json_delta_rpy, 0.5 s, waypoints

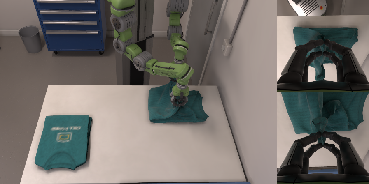R 521 -80 164, 0 0 -100, 54 84 0, 0, tips 18 -9 144, 18 6 144, -18 7 143, -18 -8 143. L 350 29 164, 0 0 -100, 54 84 0, 0, tips 19 9 145, 18 -5 143, -18 -8 144, -18 8 143. Base. Camera 1192 -810 1336, -55 36 -75, 52 85 3

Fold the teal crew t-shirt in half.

{"right": {"position": {"x": 12.7, "y": 22.2, "z": -15.3}, "rotation": {"roll": -1.1, "pitch": 0.8, "yaw": 0.5}, "thumb": {"thumb_x": 0.0, "thumb_y": 28.9, "thumb_z": -19.0}, "index": {"index_x": 0.0, "index_y": -38.9, "index_z": -29.9}, "middle": {"middle_x": 0.0, "middle_y": -38.5, "middle_z": -29.8}, "ring": {"ring_x": 0.0, "ring_y": 38.6, "ring_z": -28.8}}, "left": {"position": {"x": 12.9, "y": 20.5, "z": -15.1}, "rotation": {"roll": -1.5, "pitch": 0.7, "yaw": 0.5}, "thumb": {"thumb_x": -0.1, "thumb_y": -29.8, "thumb_z": -19.9}, "index": {"index_x": 0.0, "index_y": 36.9, "index_z": -28.8}, "middle": {"middle_x": 0.0, "middle_y": 40.0, "middle_z": -29.9}, "ring": {"ring_x": 0.0, "ring_y": -39.6, "ring_z": -29.8}}, "base": {"forward": -0.2, "left": -0.2, "turn_left": 0.0}}
